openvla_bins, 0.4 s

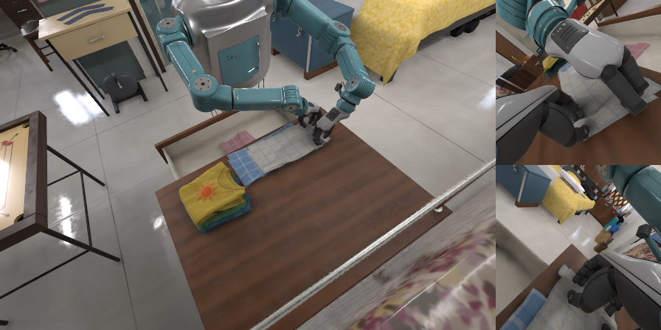R 245 -168 945, 13 57 81, 85 -48 20, 18, tips 16 34 121, 20 65 124, 4 70 124. L 292 -105 892, 11 58 80, 85 -47 22, 18, tips 16 -35 122, 21 -64 123, 4 -70 124. Base. Camera 1430, -12 -58 -81

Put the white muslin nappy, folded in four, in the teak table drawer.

127 128 128 128 128 128 74 127 117 130 128 134 129 128 131 129 127 128 128 128 128 128 72 127 138 130 128 122 130 128 126 129 128 128 128
